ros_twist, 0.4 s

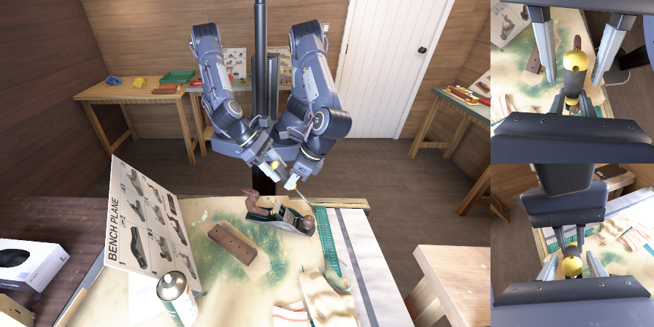R 505 155 245, 12 70 -71, 98 -18 -1, 54. L 511 191 214, -7 -37 -93, -98 19 0, 27. Base. Camera 1038 204 670, -77 -22 -59, -24 97 -5

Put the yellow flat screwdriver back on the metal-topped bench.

right_twist: {linear: {x: -0.103, y: -0.192, z: 0.054}, angular: {x: 0.00, y: 0.02, z: 0.00}}
right_gripper: {position: 0.054}
left_twist: {linear: {x: 0.008, y: 0.037, z: 0.001}, angular: {x: 0.04, y: 0.00, z: 0.22}}
left_gripper: {position: 0.000}
cmd_vel: {linear: {x: 0.000, y: 0.000}, angular: {z: 0.000}}
